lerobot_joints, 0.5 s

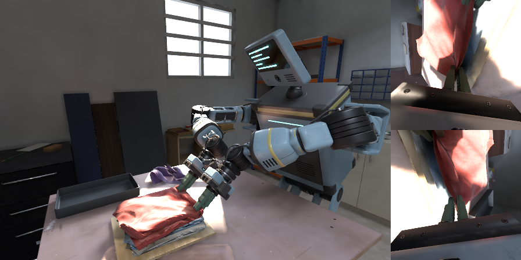R joints 118 21 -106 95 41 -71 3, 650 -80 953, 75 -6 -66, 66 -5 75, 7. L joints 127 15 -119 91 47 -55 5, 659 46 948, 74 -7 -67, -67 5 -74, 7. Torso joints 424. Base. Camera 976 518 1330, -53 -82 -22, -83 55 -2
{"right_j1.pos": 118.2, "right_j2.pos": 21.0, "right_j3.pos": -105.8, "right_j4.pos": 94.8, "right_j5.pos": 41.4, "right_j6.pos": -70.9, "right_j7.pos": 3.2, "right_grip.pos": 7, "left_j1.pos": 127.2, "left_j2.pos": 15.1, "left_j3.pos": -119.2, "left_j4.pos": 91.3, "left_j5.pos": 47.3, "left_j6.pos": -55.1, "left_j7.pos": 5.5, "left_grip.pos": 7, "t1.pos": 424.0, "forward.pos": 0.0, "left.pos": 0.0, "turn_left.pos": 0.0}

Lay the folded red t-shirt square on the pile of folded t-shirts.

{"right_j1.pos": 118.5, "right_j2.pos": 21.0, "right_j3.pos": -105.6, "right_j4.pos": 94.7, "right_j5.pos": 41.8, "right_j6.pos": -71.0, "right_j7.pos": 2.9, "right_grip.pos": 27, "left_j1.pos": 127.4, "left_j2.pos": 15.1, "left_j3.pos": -119.1, "left_j4.pos": 91.0, "left_j5.pos": 48.3, "left_j6.pos": -54.9, "left_j7.pos": 4.6, "left_grip.pos": 20, "t1.pos": 423.7, "forward.pos": -0.1, "left.pos": 0.1, "turn_left.pos": 0.0}
